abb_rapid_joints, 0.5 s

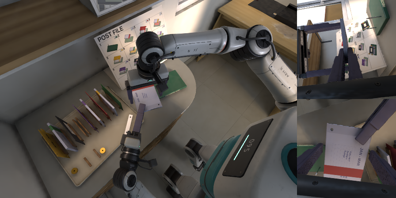R joints 116 -4 -104 56 -59 92 -94, 505 45 1000, 0 1 -100, 47 88 1, 117. L joints 7 13 7 124 81 -65 47, 484 90 991, 53 -85 0, 0 1 -100, 8. Torso joints 280. Camera 329 249 1507, 28 -36 -89, -72 -69 5
T_ROB_R: MoveAbsJ [116.3,-4.2,-104.2,55.7,-59.5,91.9,-94.5], vmax, fine, tool0;
T_ROB_R: g_MoveTo 117.0;
T_ROB_L: MoveAbsJ [7.4,12.9,6.6,123.5,81.2,-65.1,46.8], vmax, fine, tool0;
T_ROB_L: g_MoveTo 7.8;
Set_torso [280.3];

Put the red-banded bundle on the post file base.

T_ROB_R: MoveAbsJ [116.2,-4.1,-104.3,55.9,-59.5,91.8,-94.4], vmax, fine, tool0;
T_ROB_R: g_MoveTo 97.0;
T_ROB_L: MoveAbsJ [7.4,12.9,6.6,123.5,81.3,-65.0,46.6], vmax, fine, tool0;
T_ROB_L: g_MoveTo 0.0;
